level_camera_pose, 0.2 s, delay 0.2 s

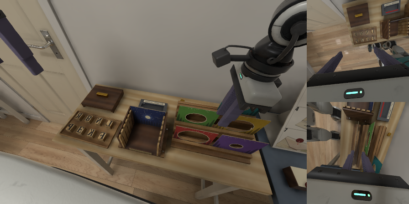R 207 320 214, 0 100 2, 22 -2 98, 30. L -353 184 285, 0 100 0, 96 0 -29, 128. Base. Camera 520, 0 76 65, 100 0 0
R552580304500600502522498598030 L412546321500600500596500471128 B500500500

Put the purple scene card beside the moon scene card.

R570588296501600502522498598030
